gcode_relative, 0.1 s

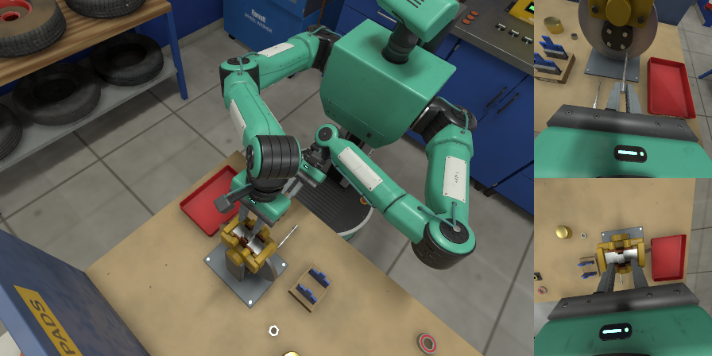R 712 38 313, 21 1 -98, 3 -100 0, 30. L 529 17 148, 81 -1 -59, -1 -100 0, 11. Base. Camera 902 182 909, -43 -28 -86, -66 74 9

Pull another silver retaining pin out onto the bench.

T1 G91 G1 X0.8 Y2.8 Z-5.5 A-0.2 B0.4 C-0.3 S29.8
T2 G91 G1 X-1.6 Y-2.0 Z-21.6 A0.1 B0.4 C0.0 S0.5
